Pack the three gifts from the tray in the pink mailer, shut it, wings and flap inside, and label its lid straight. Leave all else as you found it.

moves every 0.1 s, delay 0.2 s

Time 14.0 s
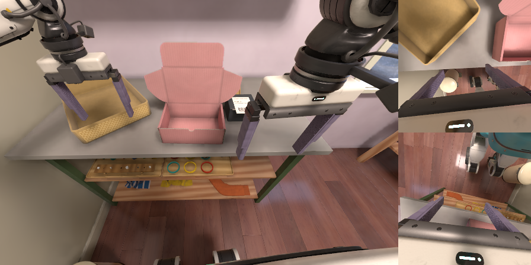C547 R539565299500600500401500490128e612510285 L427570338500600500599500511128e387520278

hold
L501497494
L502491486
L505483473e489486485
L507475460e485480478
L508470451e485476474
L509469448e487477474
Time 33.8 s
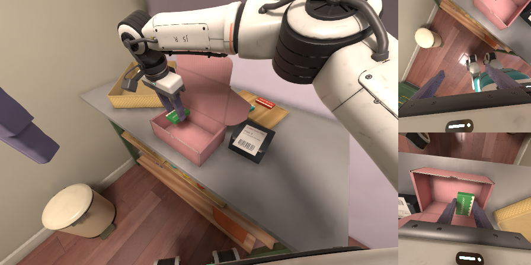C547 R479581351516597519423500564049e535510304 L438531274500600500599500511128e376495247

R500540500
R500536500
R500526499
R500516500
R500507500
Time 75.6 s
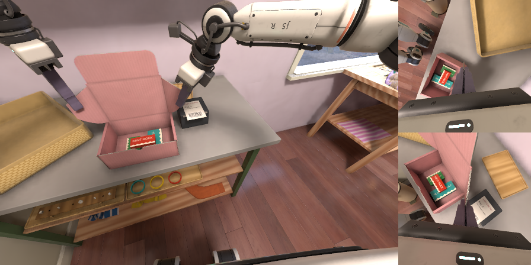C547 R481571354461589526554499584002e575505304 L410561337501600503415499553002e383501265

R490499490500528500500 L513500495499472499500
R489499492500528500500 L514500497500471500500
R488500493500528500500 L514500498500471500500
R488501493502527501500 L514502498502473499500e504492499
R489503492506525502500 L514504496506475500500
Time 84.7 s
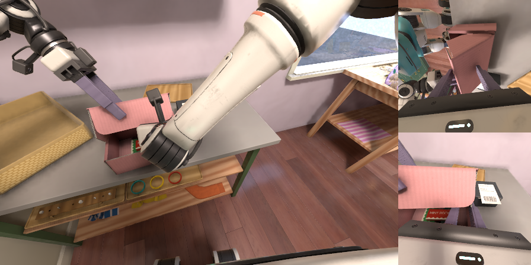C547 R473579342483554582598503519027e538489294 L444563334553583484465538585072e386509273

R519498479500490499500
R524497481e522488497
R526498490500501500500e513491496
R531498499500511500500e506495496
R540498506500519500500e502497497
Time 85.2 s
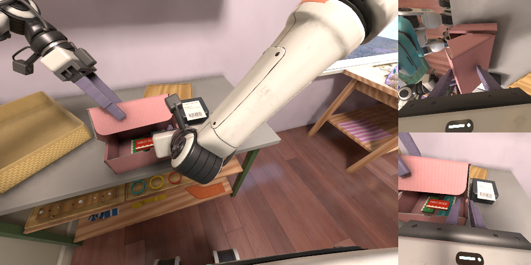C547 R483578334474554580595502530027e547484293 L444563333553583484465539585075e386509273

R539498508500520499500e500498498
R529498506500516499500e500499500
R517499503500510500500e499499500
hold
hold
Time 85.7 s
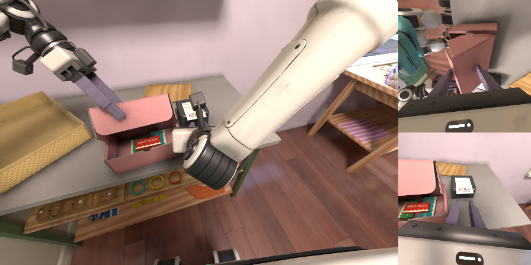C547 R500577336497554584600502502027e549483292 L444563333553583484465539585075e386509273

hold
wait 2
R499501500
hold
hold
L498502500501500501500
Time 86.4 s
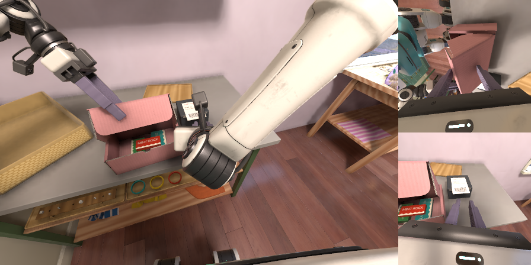C547 R501577336499554584600502500027e548483293 L444563333553583484465539585075e386509273

L499504498504500502500
L500508495509501504500
R499500500 L501513491515503507500
L501518489519503509500
L501520489521502509500
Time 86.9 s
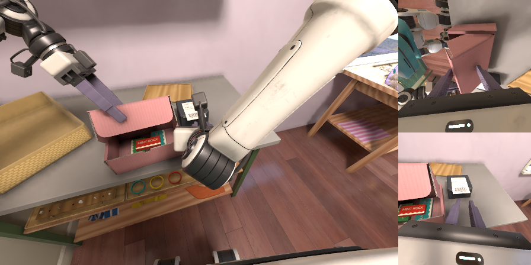C547 R501577336499554584600502500027e548483293 L444565332550586491464530589075e381508267

L502520489522502509500
L502520491522501509500
L502520492520501508500
L502516494516501506500
L501511496510501504500e496501491
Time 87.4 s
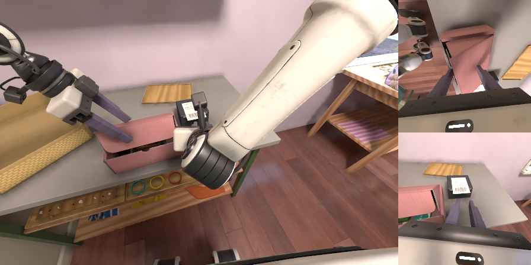C547 R501577336499554584600502500027e548483293 L446575327535590526465487593075e371509252

L501505498504501502500e498498495
hold
hold
hold
L500501500500500500517
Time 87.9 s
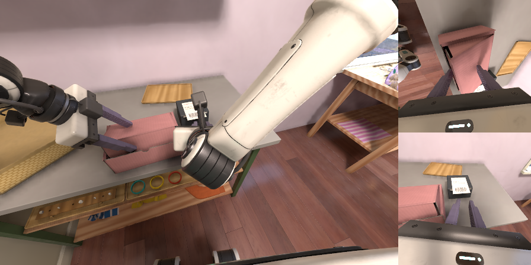C547 R501577336499554584600502500027e548483292 L446579325531587538467473590075e370509250

hold
hold
hold
hold
hold
L500500499500501500500
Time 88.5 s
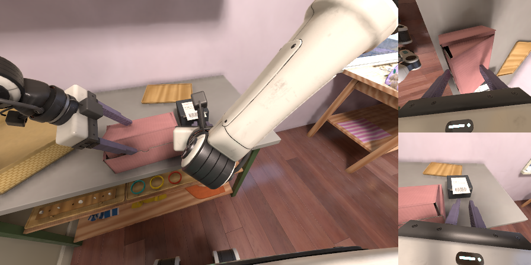C547 R501577336499554584600502500027e548483292 L446579325531587538467473590092e370509250

L500501497499501500500
L500504495496501498500
L500508494490501496500
L501512494487500495500
L501517495487500496500
L500515497490500497500
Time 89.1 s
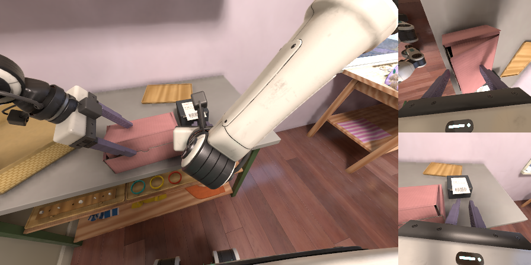C547 R501577336499554584600502500027e548483292 L447581323536589527467485593092e370511251

L500511499
L499508499
hold
hold
R508498504 L499498499497500500478
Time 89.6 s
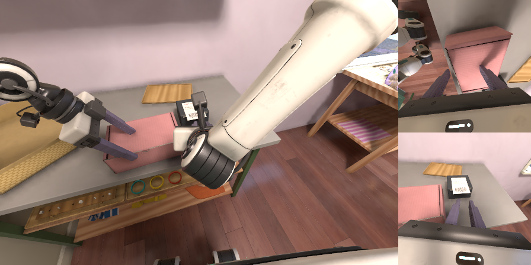C547 R501577336499554584600502500027e548483293 L447585323539590520467493594092e371512254

R518495507 L500489499
R531490511e545499502 L504474502500499501500e505486501
R542485514e566505503 L509464507503499503500
R549484516e576509496 L520465517508499507500
R550485517e580516489 L531473527513498511500
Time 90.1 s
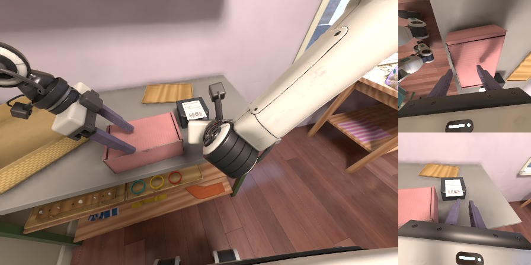C547 R513573341499554584600502500027e567483293 L448575324537591521467492594070e373507254

R550484516e582526482 L539480532517497515500
R550483516e581535475 L544485534520496516500
R550483516e575543468 L546491532521496517500
R551483516e566548461 L546495530521495517500
R551482515e554549458 L547502526520495517500
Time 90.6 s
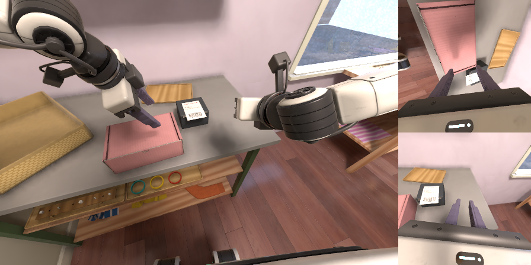C547 R540564349499555584600502500027e610499281 L469565340510586550469455584070e400486269

R551482515e543546457 L547510521520495517500
R550483515 L544521516518495516500
R547483514 L539527513515496513500e577528522
R535486511 L528525509511498509500e547535521
R522491507 L517519507507499505500e523531517
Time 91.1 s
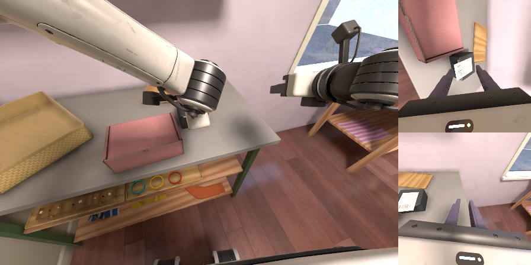C547 R567555357499555584600502500027e631520259 L493572350481563575481422560070e447486282

R511495503 L507511504e509518509
Le501506503
hold
hold
hold
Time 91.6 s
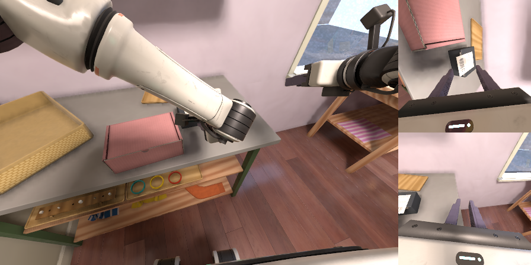C547 R574552358499555584600502500027e633523255 L498577352478557579484418555070e454494287

hold
L498503504
L497506508e495510507
L496509513e491518512
L495512516e490522513
L496511514e492519510
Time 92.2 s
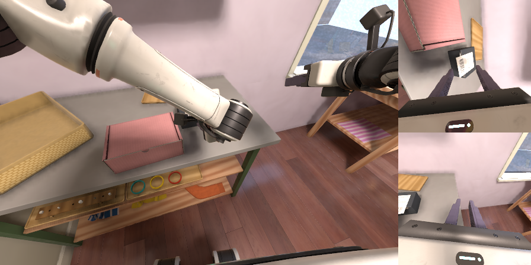C547 R574552358499555584600502500027e632523255 L497579354478557579484418555070e452498289

L497507510e494514507
L499503505e497506503
Le499502501
hold
hold
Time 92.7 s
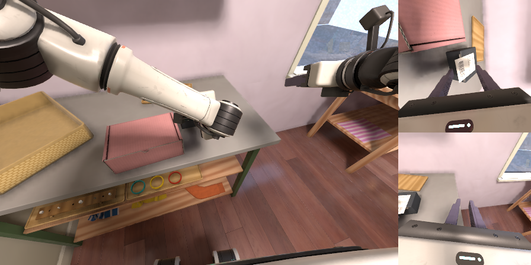C547 R574552358499555584600502500027e633523255 L496583360478557579484418555070e449504293

L500500500500500500460
L500500500500500500460
L500500500500500500460
hold
L500500500500500500460
L500500500500500500460
L500500500500500500470
hold
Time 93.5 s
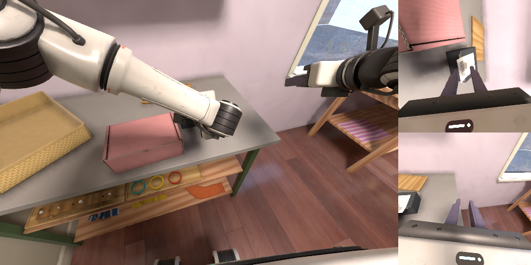C547 R574552358499555584600502500027e633523255 L496583360478557579484418555030e449504293

hold
hold
L500499500
L500494499
L501487498
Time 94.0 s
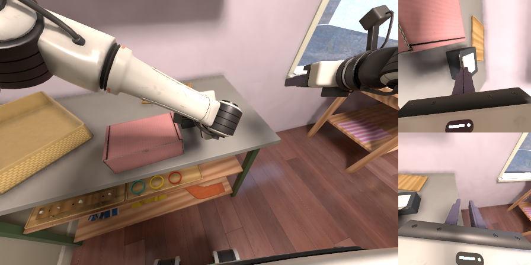C547 R574552358499555584600502500027e633523255 L496583360478557579484418555000e449504293

L501477497
L501469495
L498465493
L493465491499499500500
L481467487498498499500
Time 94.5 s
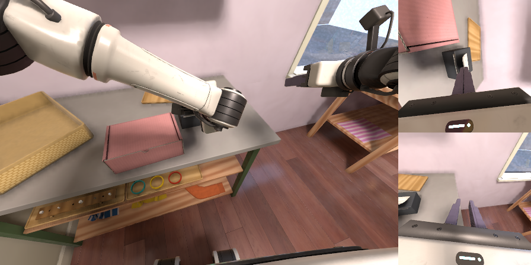C547 R574552358499555584600502500027e633523255 L496572358478557579484418555000e446497289

L469470482498498498500
L458477479498498497500
L452485478497498496500
L449492477495498497500e448489478
L448499476493498499500e451494477
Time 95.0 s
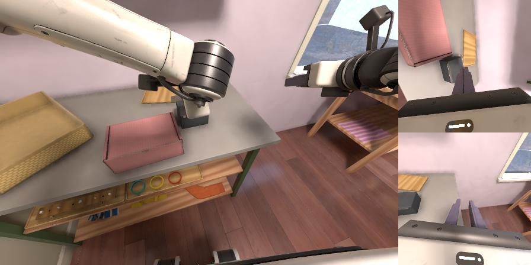C547 R574552358499555584600502500027e633523255 L481556349479561577480421557000e424486282

L450508477492498501500e455501479
L453516480493498501500e460506482
L465518485495498501500
L479515490497499500500
L491509495
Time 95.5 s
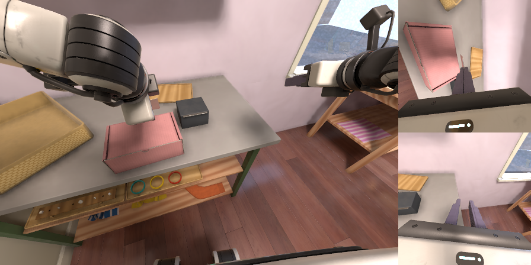C547 R574552358499555584600502500027e633523255 L455559337478569569477428565000e401487271

hold
L500501500
hold
L500501500
L500504499
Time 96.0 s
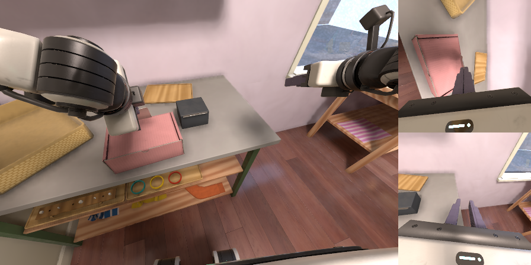C547 R574552358499555584600502500027e633523255 L451562335477570567477429566000e399488271

L501509497
L502515493
L503519488
L504522486
L505522487
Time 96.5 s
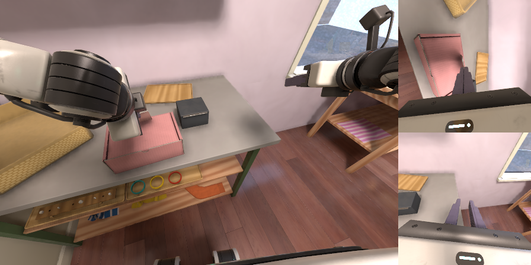C547 R574552358499555584600502500027e633523255 L452567333477570567477429566000e400490273

L504520491
L502518494e508504508
L501515496
L501511498
L501508499499500500500
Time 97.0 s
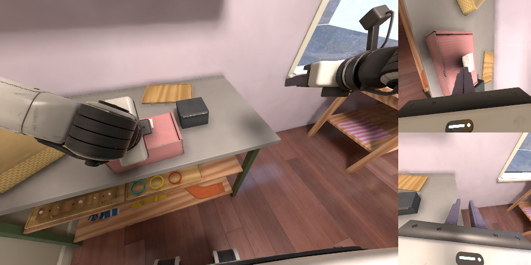C547 R574552358499555584600502500027e633523255 L453578328477570567477429566000e404493278

L501505499
L500503499
L500501500
L500501500
hold
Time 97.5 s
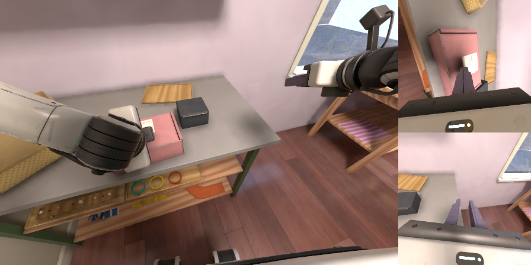C547 R574552358499555584600502500027e633523255 L454581328477570567477429566000e405494280

L500501500500500500513
hold
hold
hold
L500499500
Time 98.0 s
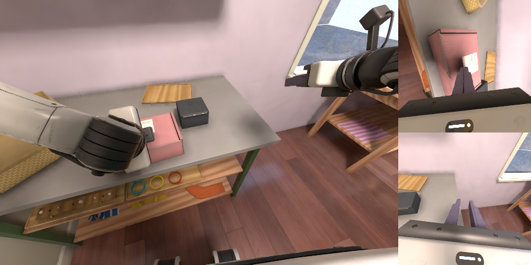C547 R574552358499555584600502500027e633523255 L454581327477570567477429566012e405494280

L502494496
L503489491
L504486488
L504486488
L503484494
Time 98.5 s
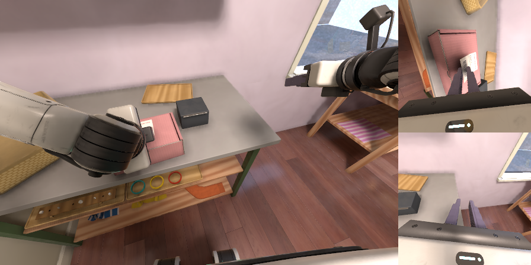C547 R574552358499555584600502500027e633523255 L454578325477570567477429566013e405492278

L499483502
L493487518
L488493534e488503494
L485503543
L484511544
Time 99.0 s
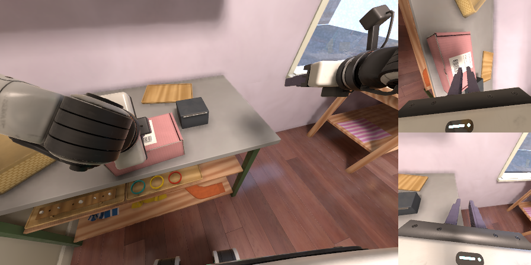C547 R574552358499555584600502500027e633523255 L454570328477571567476429567013e402490274

L486520537
L490525528
L496525515
L499521504e504509508
L500512500
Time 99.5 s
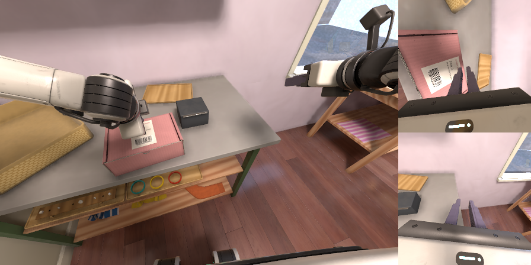C547 R574552358499555584600502500027e633523255 L447579347477571567476429567013e399499279

L500506499
L500498499
L501491496
L507490482
R500499500 L511497469
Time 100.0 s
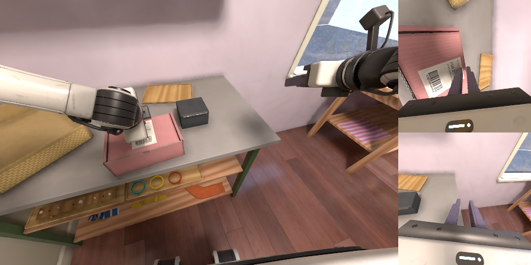C547 R574552358499555584600502500027e633523255 L447581347477570567477429566013e400498279

L508509477
L503516492
L501513499
L500506499
L500498499e500494497
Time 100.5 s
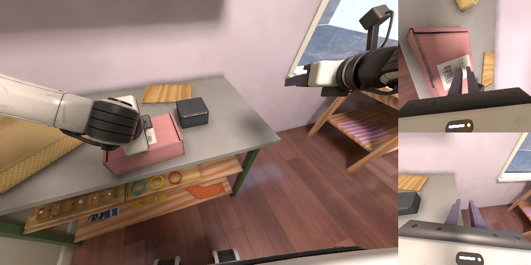C547 R574552359499555584600502500027e632523255 L450582339477570568477428566012e401499280

L501491497
L506490482
L511497470
L508509477
L503516492
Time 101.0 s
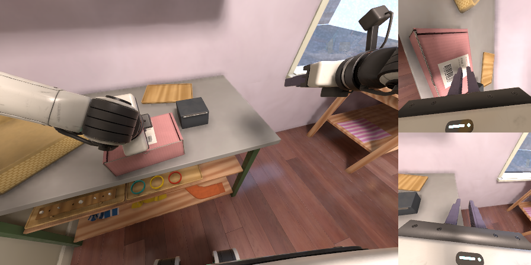C547 R574552359499555584600502500027e633523255 L452580333477571567477429567013e403496279

L500513499
L500505500
L499498500
L499490500e498491492
L500490500
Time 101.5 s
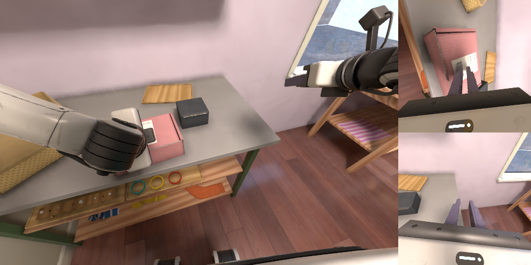C547 R574552359499555584600502500027e632523255 L453583329477570568477428566012e404497281

hold
L500499501
hold
hold
hold
